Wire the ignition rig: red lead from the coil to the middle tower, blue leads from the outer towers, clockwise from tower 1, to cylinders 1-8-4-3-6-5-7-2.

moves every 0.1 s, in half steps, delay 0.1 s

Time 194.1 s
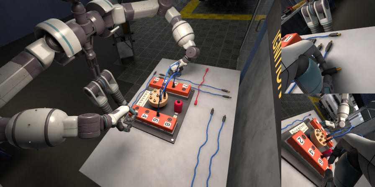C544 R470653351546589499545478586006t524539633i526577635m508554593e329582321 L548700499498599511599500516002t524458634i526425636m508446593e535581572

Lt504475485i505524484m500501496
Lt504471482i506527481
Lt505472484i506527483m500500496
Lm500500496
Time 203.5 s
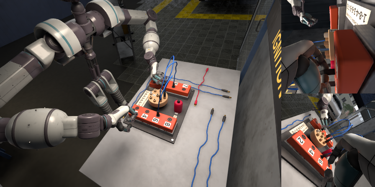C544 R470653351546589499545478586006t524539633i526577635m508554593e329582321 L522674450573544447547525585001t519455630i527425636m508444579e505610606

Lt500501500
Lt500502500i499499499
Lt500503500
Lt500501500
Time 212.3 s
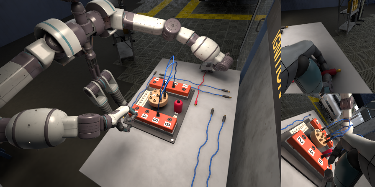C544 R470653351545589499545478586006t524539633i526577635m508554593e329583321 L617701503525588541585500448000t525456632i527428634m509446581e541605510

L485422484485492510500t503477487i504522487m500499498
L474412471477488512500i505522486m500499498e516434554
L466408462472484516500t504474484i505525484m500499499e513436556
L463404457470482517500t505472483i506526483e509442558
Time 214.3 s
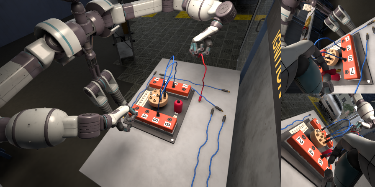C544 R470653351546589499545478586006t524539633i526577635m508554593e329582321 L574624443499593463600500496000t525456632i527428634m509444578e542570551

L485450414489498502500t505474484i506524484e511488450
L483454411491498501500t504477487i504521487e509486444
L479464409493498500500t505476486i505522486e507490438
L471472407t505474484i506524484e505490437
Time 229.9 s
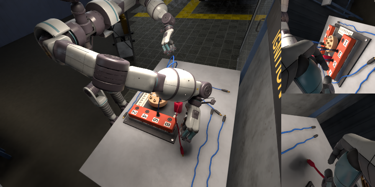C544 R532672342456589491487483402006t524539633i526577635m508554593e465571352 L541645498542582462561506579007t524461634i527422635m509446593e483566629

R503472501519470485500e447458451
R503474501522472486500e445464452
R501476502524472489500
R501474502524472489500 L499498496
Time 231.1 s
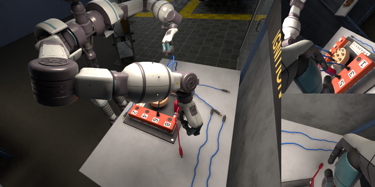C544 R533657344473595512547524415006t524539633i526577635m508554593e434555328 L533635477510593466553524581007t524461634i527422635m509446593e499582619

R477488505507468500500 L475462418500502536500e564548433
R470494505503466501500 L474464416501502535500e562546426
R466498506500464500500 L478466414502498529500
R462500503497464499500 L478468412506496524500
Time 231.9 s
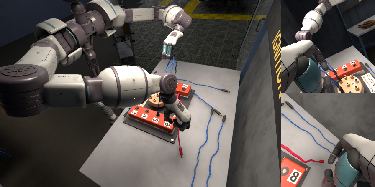C544 R519655346470595496583524450006t524539633i526577635m508554593e416554320 L522621441475593473537535586007t524461634i527422635m509446593e524598587

R457498504495462496500 L486474394522478500500e555474397
R456502505495464496500 L487478392525474498500e554466389
R456504505495462496500 L489480391527472497500e550460379
R456502505497462495500 L490480389527472497500e544454374
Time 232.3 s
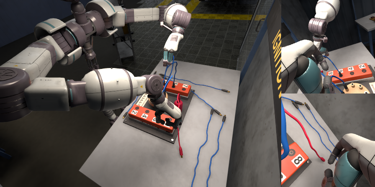C544 R510655346476596483595520474006t524539633i526577635m508554593e404553317 L520616419477596486522519596007t524461634i527422635m509446593e536593565

R456502505498462497500e431518485 L490480389526474500500e535450367
R456502505498462497500e424536482 L491482391527472501500e528448363
R454500503497462495500 L491482391527472501500e518448362
R454502503498464494500 L492484393527472504500e509450363
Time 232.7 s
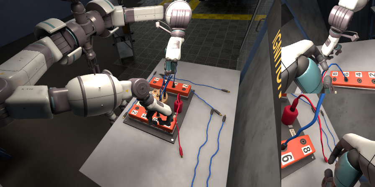C544 R502655347484596475599516501006t524539633i526577635m508554593e390557313 L518613397477597502503499600007t524461634i527422635m509446593e544583537

R457498504497464492500 L493486397524472504500e500450371
R456502505498462494500 L496498405523472502500
R456502505498462494500 L499512417521470499500
R454500503500462493500e420532502 L503522427519470497500
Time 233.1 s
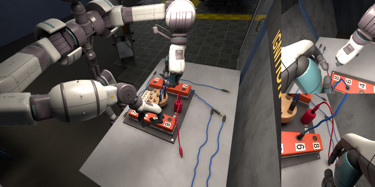C544 R493655348497595470595512528006t524539633i526577635m508554593e375560312 L516611377472595514483481597007t524461634i527422635m509446593e545573510

R453502502501462494500e420534505 L503536438516472495500
R453502502501462494500e426524507 L506548446513472491500
R456498502500464493500 L509558459511472488500
R454502503501464494500 L512574471512472485500
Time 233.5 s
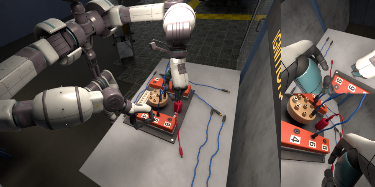C544 R484655348510595470585508552006t524539633i526577635m508554593e359565313 L517618364472594520463471588007t524461634i527422635m509446593e541569492

R456502502501462494500e436524511 L514584477514474484500
R458500501501462494500e439526513 L513584480512474482500e486506452
R460502500501466494500e447520513 L513588480514474484500e482510450
R464498500503468493500 L512584478514474484500e477512446
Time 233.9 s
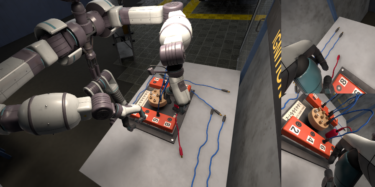C544 R475656349522594474568504573006t524539633i526577635m508554593e345570315 L520636360478594524444467576007t524461634i527422635m509446593e538571482

R469500501502472496500 L511588481516476485500e472522439
R477502501502478496500 L511592481517476486500e469528437
R488500500 L515586479516474487500e464528433
L515588479517474489500e460534431
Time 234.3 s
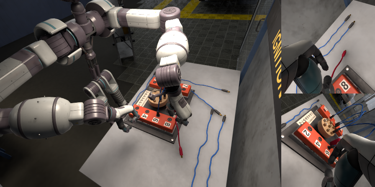C544 R469655349530593480554501584006t524539633i526577635m508554593e337572317 L522653355481593531428465560007t524461634i527422635m509446593e533575470

L513590480520476490500e454550430
L515590479520476490500e449576433
L513588480516478492500e443592442
L511586483516480495500e440596448
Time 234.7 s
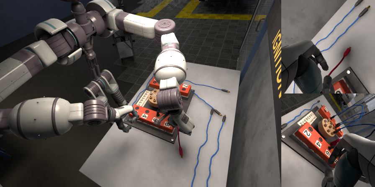C544 R469656349529594480554501584006t524539633i526577635m508554593e337572318 L525673350480589541415463539007t524461634i527422635m509446593e520590452

L508574490512486497500e446578461
L502566496508492497500e460556471
L502536499e480526487
L501514502501500497500e493508497
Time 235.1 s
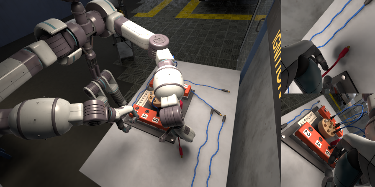C544 R469655349530593480554501584006t524539633i526577635m508554593e337572318 L526685348478587545412462530007t524461634i527422635m509446593e512601446

Le500502500
L498502501500500500500
hold
R499500498500498500500 L501498497500498500500
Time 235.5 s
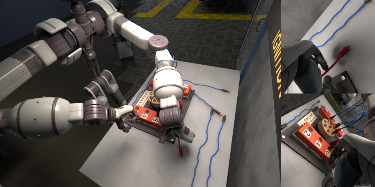C544 R469656350529593480554501584006t524539633i526577635m508554593e337572318 L526685349479587545412463530007t524461634i527422635m509446593e511602446

R491496497501496497500 L502490489496494493500
R480494494502494492500 L503480479490486488500
R470492494505490485500 L502476470485480481500
R467490493505488482500 L502478466483476478500e486502485
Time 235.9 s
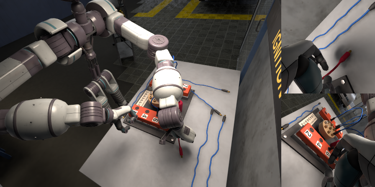C544 R467655349534592482551498586006t524539633i526577635m508554593e333573319 L527683345481590539408469525007t524461634i527422635m509446593e511601445

R471492492505488482500 L500488467484476475500e480516484
R477496494505488482500 L500500471485476474500e479520483
R485500495505490485500 L501514476486478475500e478516481
R491500497504492488500 L501522480488482477500
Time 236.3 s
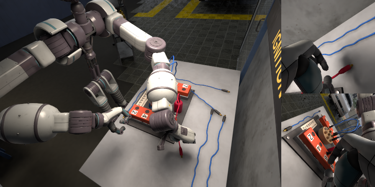C544 R461653348547588489543489590006t524539633i526577635m508554593e322576323 L528681338492596526401488511007t524461634i527422635m509446593e507603442

R496498498505496492500 L500524486491486482500
L497526492495492489500e476524489
R500500500500500500500 L501518497498496494500e485520495
R501500502
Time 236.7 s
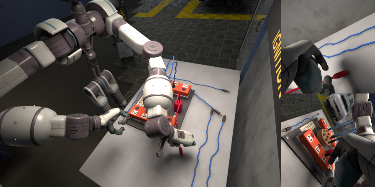C544 R461653347551586492540485590006t524539633i526577635m508554593e319577325 L528686335500598520400499502007t524461634i527422635m509446593e503607439

hold
hold
L500512493
L499526484498502501500
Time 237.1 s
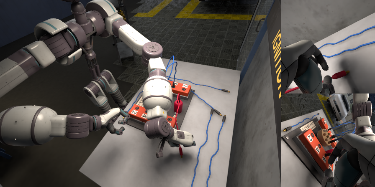C544 R461653348551586491540485591006t524539633i526577635m508554593e319577325 L528687335500598520400500502007t524461634i527422635m509446593e502608438

L498536482
L500538486499502498500
L499534496499502498500
L501526504
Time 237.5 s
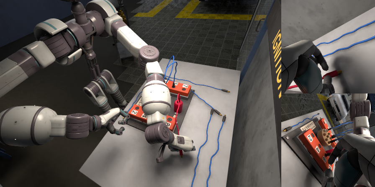C544 R461653347551586491540485590006t524539633i526577635m508554593e319577325 L528694332500598520400500503007t524461634i527422635m509446593e496611435

L501518509e503522512
L501514509e502524513
L502510506
hold
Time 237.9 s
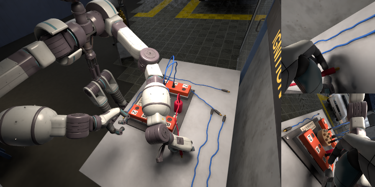C544 R461653348551586491540485591006t524539633i526577635m508554593e320577325 L528698334501598519400500504007t524461634i527422635m509446593e496615436

hold
hold
hold
Lt500496500i500504500
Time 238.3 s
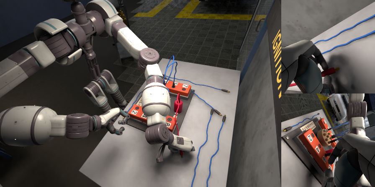C544 R461653348551586491540485591006t524539633i526577635m508554593e319577325 L528698333501598519400500504007t524461634i527422635m509446593e496616437

Lt500495500i500505500
Li501505500
Lt500500499i500501499
Lt501488493i502512493m500500498
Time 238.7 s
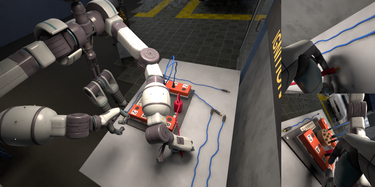C544 R461653348551586491540485591006t524539633i526577635m508554593e319577325 L528698333501598519400500504002t524458634i527425636m509446593e496616437

Lt503477486i504522486m500501496
Lt504470481i506528481
Lt505471483i506526483m500500496
Li505526483m500500496
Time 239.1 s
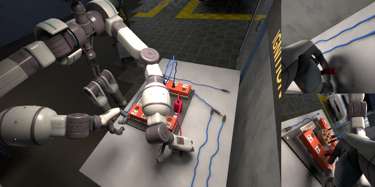C544 R461653348551586491540485591006t524539633i526577635m508554593e319577325 L528698333501598519400500504000t523456631i528428634m509446589e496616437

Lt506473485m500500496
Lm500500496
Lm500500496
hold
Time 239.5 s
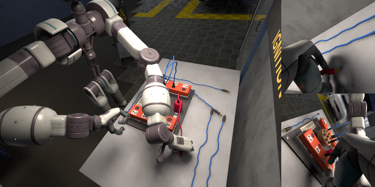C544 R461653348551586491540485591006t524539633i526577635m508554593e319577325 L528698333501598519400500504000t522455631i527428634m509446584e496616437

L500492500m500500496
L500478500
L500456507500504500500
L498440516500508500500m500498499
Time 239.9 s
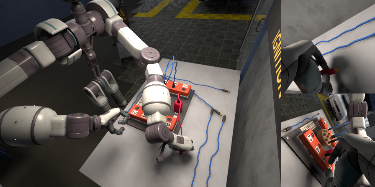C544 R461653348551586492540485591006t524539633i526577635m508554593e319577325 L528695334501598519400500504000t522455631i527428634m509446580e497615437

L498424530500514500500
L495412544501522502500e583462565
L494404557501526502500e588454577
L494400561502528503500e582450578
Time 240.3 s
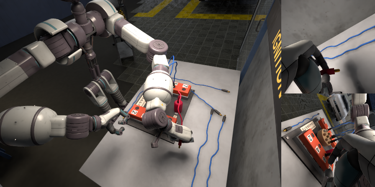C544 R461653348551586492540485591006t524539633i526577635m508554593e319577325 L527679340504598519401501516000t522455631i527428634m509444579e510610447

L491400560502530503500e572452577
L491400560504530502500e564450573
L491402560503530501500e558448572
L493402559503528501500e551446572
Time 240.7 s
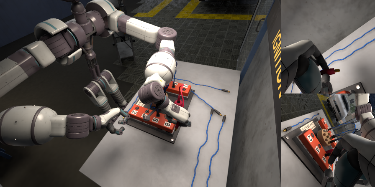C544 R461653348551586492540485591006t524539633i526577635m508554593e319577325 L526658353508598518407501537000t522455631i527428634m509444579e526599463

L493400559503528501500e546446570
L493398559504530502500e541444571
L493402562504530502500e538448573
L493400562501528502500e533446574
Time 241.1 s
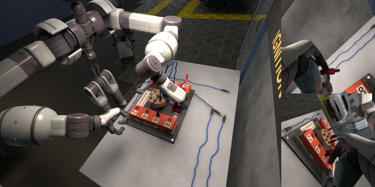C544 R461653348551586492540485591006t524539633i526577635m508554593e319577325 L525638365512598517417501556000t522455631i527428634m509444579e535588478

L491404560503528501500
L489412560504528499500
L485430558505530497500
L479446556507528496500
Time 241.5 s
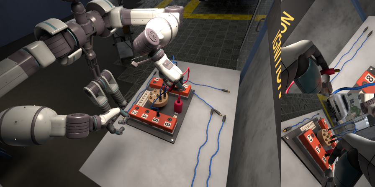C544 R461653348551586492540485591006t524539633i526577635m508554593e319577325 L522617379518597515432501573000t522455631i527428634m509444579e542576496

L475470554509528492500e512470547
L470488553510526486500e507474541
L464512552511526483500e505486533
L459530551511526481500e504496524
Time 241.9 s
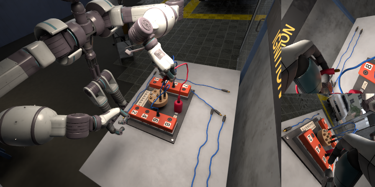C544 R461653348551586492540485591006t524539633i526577635m508554593e319577325 L518613389528595516446502584000t522455631i527428634m509444579e544572503

L453552549511524476500e503506512
L451564549510524472500e501510502
L449570547510524472500e499514496
L448574548510524472500e498518489
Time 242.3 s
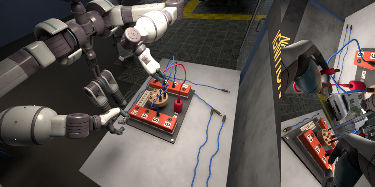C544 R461653348551586492540485591006t524539633i526577635m508554593e319577325 L509624400548586515462504593000t522455631i527428634m509444579e545573507

L448574548508522471500e496522483
L451574549505522471500e494524480
L458572546504522469500e495526482
L472566545501522468500e495524484
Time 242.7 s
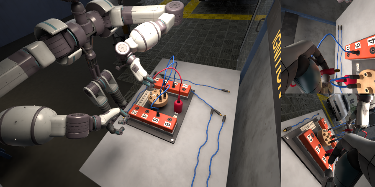C544 R461653348551586492540485591006t524539633i526577635m508554593e319577325 L499639410567573509479507598000t521455631i527428634m509444579e544577504

L490558540498520468500e497520495
L504554536496518469500e501518504
L521546532493516471500e502510513
L535540528491514472500e503518534
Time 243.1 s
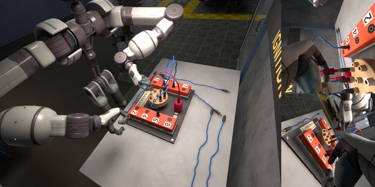C544 R461653348551586491540485591006t524539633i526577635m508554593e319577325 L498650417583556497496512599000t521455631i527428634m509444579e543582503

L542530520491512475500e504532554
L543520515490508478500e503538567
L533514510493506485500e502530554
R500500500
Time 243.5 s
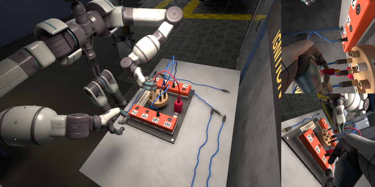C544 R461653348551586491540485591006t524539633i526577635m508554593e319577325 L507655421591540487506518598000t521455631i527428634m509444579e544587513

hold
L501498497
hold
hold
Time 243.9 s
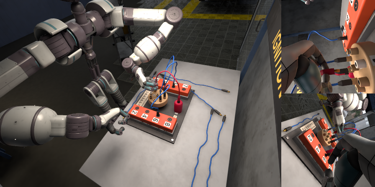C544 R461653347551586492540485590006t524539633i526577635m508554593e319577325 L508655421591539486507519598000t521455631i527428634m509444579e544589516

hold
L503508498497500502500e499518513
L506518494495500503500e496534524
L507528496495500503500e494550535
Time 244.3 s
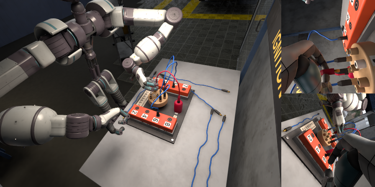C544 R461653348551586491540485591006t524539633i526577635m508554593e319577325 L508656420591540486507520598000t521455631i527428634m509444579e544590517

L507528496494502502500e489554538
L504530499e488550534
L501526502e491538523
L500518500500500500500e493524512
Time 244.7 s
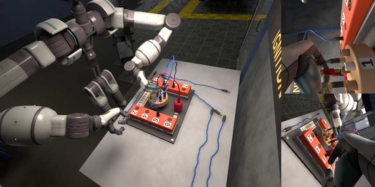C544 R461653348551586491540485591006t524539633i526577635m508554593e319577325 L509662420590540484507523597000t521455631i527428634m509444579e543600524

L499512498
L499506498
L500504500
hold
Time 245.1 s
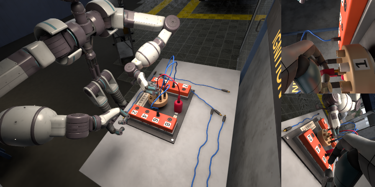C544 R461653348551586491540485591006t524539633i526577635m508554593e319577325 L509664419590540484507523597000t521455631i527428634m509444579e542604525

hold
L501504502
L501508502497500499500
L501510502
